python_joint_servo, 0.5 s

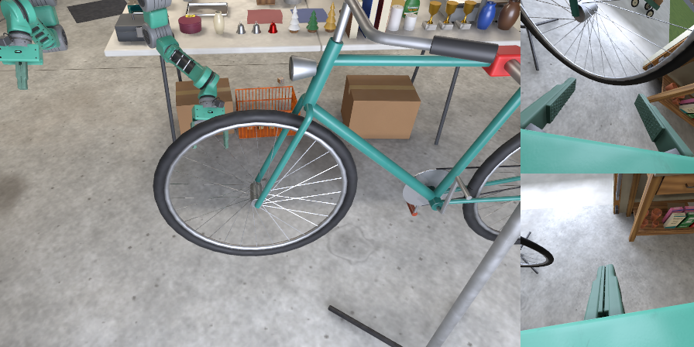R joints -14 -53 61 124 26 -107 32, 398 -175 1040, 69 2 -72, 17 -98 13, 0. L joints 34 -50 26 113 49 -55 -12, 376 370 789, 79 4 -61, 24 -94 26, 104. Torso joints 264. Base. Camera 1497 488 1700, -73 4 -69, 5 100 0
right.servo_j([-0.237, -0.923, 1.058, 2.159, 0.451, -1.862, 0.558])
right.gripper.move(0.000)
left.servo_j([0.595, -0.866, 0.456, 1.972, 0.852, -0.953, -0.210])
left.gripper.move(0.104)
torso.move(0.264)
base.move(0.000, 0.000, 0.000)

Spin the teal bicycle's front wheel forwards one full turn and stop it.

right.servo_j([-0.228, -0.897, 1.007, 2.212, 0.423, -1.855, 0.754])
left.servo_j([0.562, -0.832, 0.508, 1.937, 0.776, -1.145, -0.385])
torso.move(0.263)
